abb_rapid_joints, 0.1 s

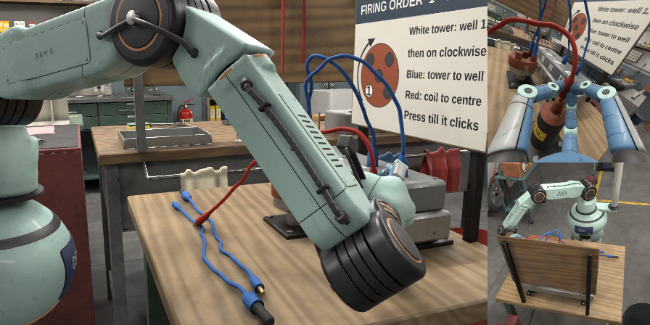R joints 52 67 66 84 107 -42, 504 -298 153, 58 81 5, 81 -58 -12, 7, tips 0 -15 145, 8 7 142, -3 8 143. Torso joints 290. Base. Camera 102 -856 326, 33 92 -21, 94 -34 -1
MoveAbsJ [51.9,67.2,66.1,83.6,106.7,-42.2], vmax, fine, tool0;
g_MoveTo 6.9;
Set_thumb [0.0,-15.5,145.2];
Set_index [8.2,6.7,142.2];
Set_middle [-3.4,7.5,142.7];
Set_torso [289.7];
Set_base [0.0,0.0,0.0];

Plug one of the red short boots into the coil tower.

MoveAbsJ [51.8,68.3,65.2,83.6,106.6,-42.4], vmax, fine, tool0;
g_MoveTo 14.7;
Set_thumb [1.0,14.8,124.1];
Set_index [-7.3,-12.3,126.4];
Set_middle [4.5,-16.5,130.7];
